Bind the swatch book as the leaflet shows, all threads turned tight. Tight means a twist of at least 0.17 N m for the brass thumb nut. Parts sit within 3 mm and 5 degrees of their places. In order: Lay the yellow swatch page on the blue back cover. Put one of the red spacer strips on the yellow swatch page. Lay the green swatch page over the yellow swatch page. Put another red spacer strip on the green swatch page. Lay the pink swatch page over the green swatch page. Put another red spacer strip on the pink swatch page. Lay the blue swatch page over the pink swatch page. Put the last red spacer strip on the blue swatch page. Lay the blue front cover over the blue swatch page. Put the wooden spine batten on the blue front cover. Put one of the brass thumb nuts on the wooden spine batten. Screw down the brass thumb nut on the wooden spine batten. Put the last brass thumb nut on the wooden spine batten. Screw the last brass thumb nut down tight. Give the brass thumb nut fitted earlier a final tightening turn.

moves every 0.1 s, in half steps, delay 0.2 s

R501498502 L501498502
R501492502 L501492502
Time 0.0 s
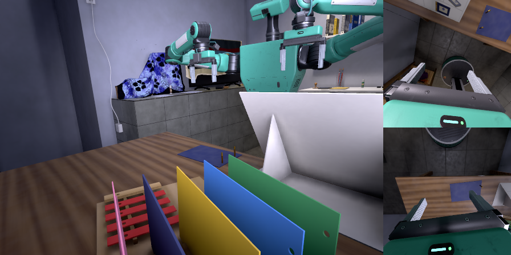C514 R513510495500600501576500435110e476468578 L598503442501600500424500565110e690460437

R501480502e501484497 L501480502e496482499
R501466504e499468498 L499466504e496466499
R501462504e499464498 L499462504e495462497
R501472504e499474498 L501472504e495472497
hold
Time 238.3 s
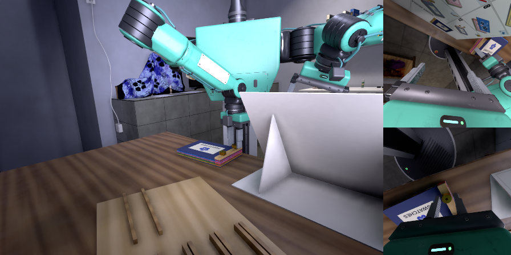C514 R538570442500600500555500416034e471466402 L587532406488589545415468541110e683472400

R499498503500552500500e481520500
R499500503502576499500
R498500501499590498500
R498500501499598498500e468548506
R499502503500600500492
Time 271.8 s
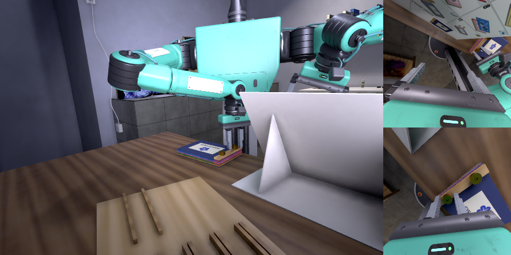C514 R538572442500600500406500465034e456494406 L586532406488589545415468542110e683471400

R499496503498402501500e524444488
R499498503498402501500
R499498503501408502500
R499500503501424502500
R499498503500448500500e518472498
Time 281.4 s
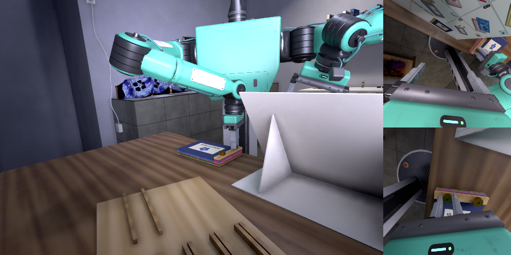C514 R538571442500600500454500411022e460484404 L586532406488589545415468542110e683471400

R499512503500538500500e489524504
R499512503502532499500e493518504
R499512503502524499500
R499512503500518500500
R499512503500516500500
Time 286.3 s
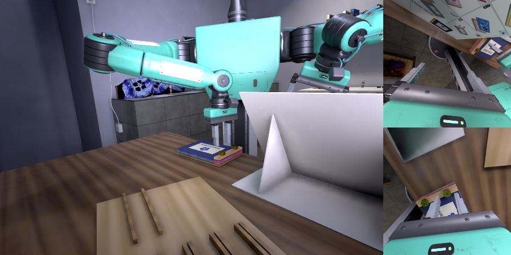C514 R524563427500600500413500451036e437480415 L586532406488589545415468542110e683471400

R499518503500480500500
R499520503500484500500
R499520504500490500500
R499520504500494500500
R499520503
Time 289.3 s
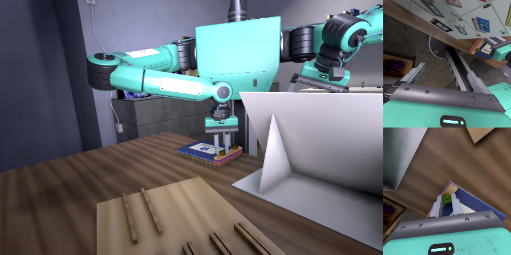C514 R524572428500600500400500504022e435494417 L586532406488589545415468542110e683471400

R496512501500516500500
R496510501500514500500
R496510501500514500500
R496510501500516500500
R496510501500516500500
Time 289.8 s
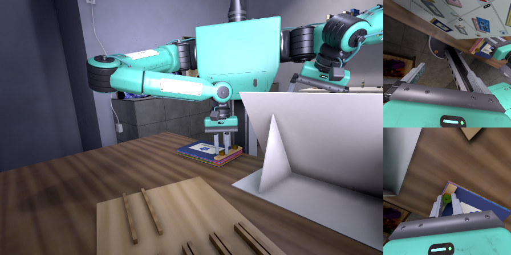C514 R524572428500600500401500515022e434496418 L587533406488589545415468542110e683471400

R496510501500514500500e499506503
hold
hold
R496508501500504500514
R496504501
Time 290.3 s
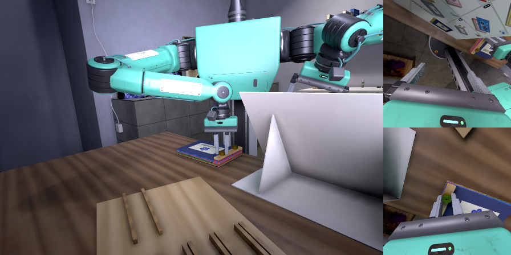C514 R524572428500600500403500523022e434496418 L587532406488589545415468542110e683471400

R499496503
R499488503
R499470503
R499448503500500500540
R503424510500500500540
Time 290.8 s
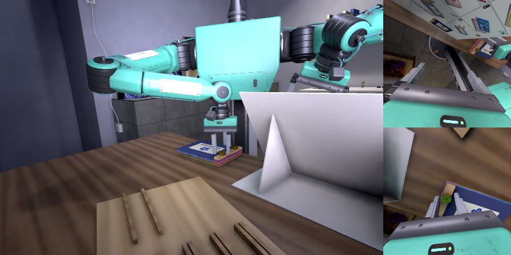C514 R524570428500600500403500524036e434495418 L586532406488589545415468541110e683471400

R506410519500500500540e503440489
R509410529500500500534
R510418531
R508436527
R506456519
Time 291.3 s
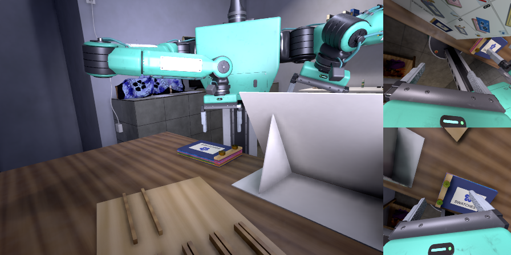C514 R525550432500600500403500525110e435484416 L586532406488588545415468541110e683472400

R504478511
hold
R499498503
hold
hold
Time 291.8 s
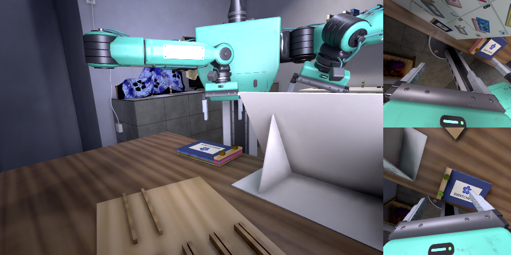C514 R527542435500600500403500525110e437478414 L586532406488589545415468541110e683472400

R499500503
hold
hold
hold
hold
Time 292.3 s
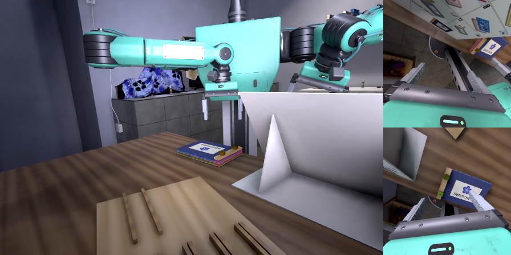C514 R527542435500600500403500525110e437478414 L586532406488589545415468542110e683472400

hold
hold
hold
hold
hold
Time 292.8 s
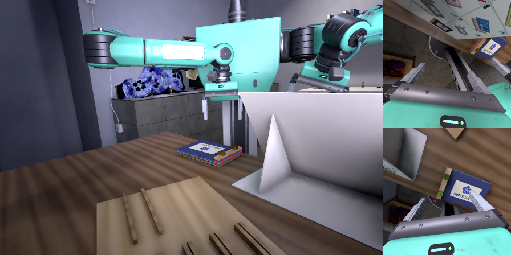C514 R527542435500600500403500525110e437478414 L586532406488589545415468542110e683472400

done
